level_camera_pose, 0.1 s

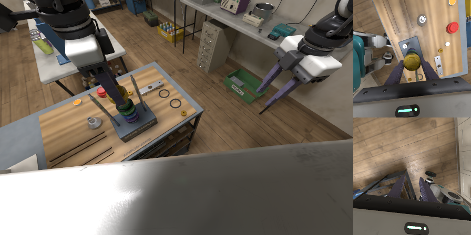R 317 324 275, 0 100 0, 18 0 -98, 50. L -179 272 240, -1 100 0, -44 0 90, 57. Base. Head -6 60. Camera 486, 0 87 50, 100 0 0
R579581319500600500518500402050 L455568310499600500456500590057 B500500500 E500500

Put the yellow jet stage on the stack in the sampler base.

L455574310500600500456500590049
